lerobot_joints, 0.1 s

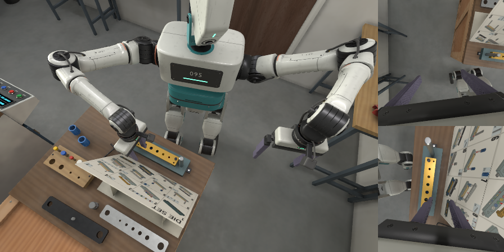R joints 110 43 -104 109 -77 85 -11, 430 -180 141, 1 0 -100, 96 -28 1, 54. L joints -21 131 37 99 -52 92 -150, 407 330 298, 0 0 -100, 0 -100 0, 128. Torso joints 286. Base. Camera 678 58 910, -47 -6 -88, -19 98 4
{"right_j1.pos": 110.3, "right_j2.pos": 43.3, "right_j3.pos": -104.5, "right_j4.pos": 109.0, "right_j5.pos": -76.5, "right_j6.pos": 84.7, "right_j7.pos": -10.6, "right_grip.pos": 42, "left_j1.pos": -21.2, "left_j2.pos": 130.6, "left_j3.pos": 36.9, "left_j4.pos": 99.2, "left_j5.pos": -51.5, "left_j6.pos": 92.1, "left_j7.pos": -149.5, "left_grip.pos": 100, "t1.pos": 285.8, "forward.pos": 0.0, "left.pos": 0.0, "turn_left.pos": 0.0}

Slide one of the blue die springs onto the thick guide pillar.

{"right_j1.pos": 111.9, "right_j2.pos": 51.2, "right_j3.pos": -106.9, "right_j4.pos": 110.3, "right_j5.pos": -77.2, "right_j6.pos": 85.8, "right_j7.pos": -17.4, "right_grip.pos": 42, "left_j1.pos": -21.2, "left_j2.pos": 130.7, "left_j3.pos": 36.9, "left_j4.pos": 99.1, "left_j5.pos": -51.5, "left_j6.pos": 92.1, "left_j7.pos": -149.5, "left_grip.pos": 100, "t1.pos": 285.3, "forward.pos": -0.2, "left.pos": 0.0, "turn_left.pos": 0.0}
